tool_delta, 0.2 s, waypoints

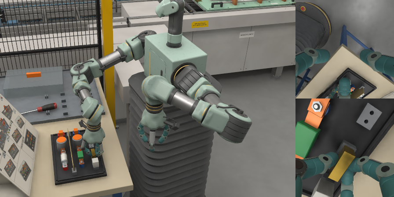R -211 1123 1233, -4 100 4, 96 3 27, 10, tips 0 -18 146, 5 8 143, -6 8 144. L 41 871 1019, 0 100 1, -9 1 -100, 48, tips 0 32 146, 28 -16 146, -28 -16 147. Base. Camera 2027, 1 56 83, 100 -3 0

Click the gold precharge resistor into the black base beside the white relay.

R500501503500501501490t500515493i491490494m509490493 L500499500500500500501t500500500i500500500m500500500 B500500500
